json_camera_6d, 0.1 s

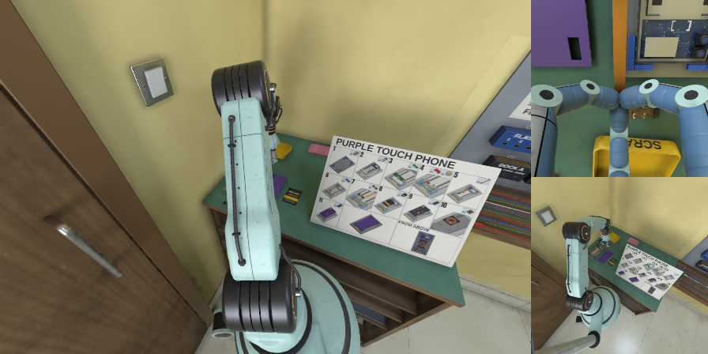R 8 -64 884, -1 76 65, -57 -54 62, 2, tips 0 -9 133, 8 4 133, -8 4 133. Base. Head -97 43. Camera 599, 0 -73 -68
{"arm": {"position": [0.008, -0.064, 0.884], "rotation": [-0.823, 0.362, -0.437, -0.567, -0.540, 0.622], "gripper": 0.002, "thumb": [0.000, -0.009, 0.133], "index": [0.008, 0.004, 0.133], "middle": [-0.008, 0.004, 0.133]}, "base": [0.000, 0.000, 0.000], "head": [-1.698, 0.749]}

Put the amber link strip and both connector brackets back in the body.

{"arm": {"position": [-0.031, -0.050, 0.870], "rotation": [-0.818, 0.367, -0.443, -0.575, -0.537, 0.617], "gripper": 0.000, "thumb": [0.000, -0.007, 0.131], "index": [0.005, 0.003, 0.131], "middle": [-0.006, 0.003, 0.132]}, "base": [0.000, 0.000, 0.000], "head": [-1.697, 0.748]}
